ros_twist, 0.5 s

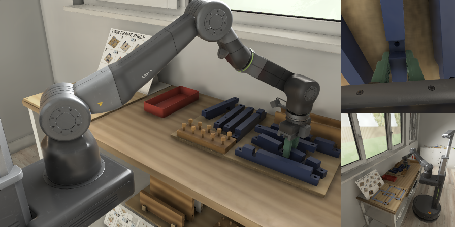R 609 -406 43, 0 0 -100, 98 -21 0, 24. Base. Camera -300 -645 609, 69 57 -44, 64 -77 0

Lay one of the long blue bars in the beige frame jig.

twist: {linear: {x: -0.002, y: 0.041, z: 0.097}, angular: {x: -0.01, y: 0.00, z: -0.07}}
gripper: {position: 0.000}
cmd_vel: {linear: {x: 0.000, y: 0.000}, angular: {z: 0.000}}
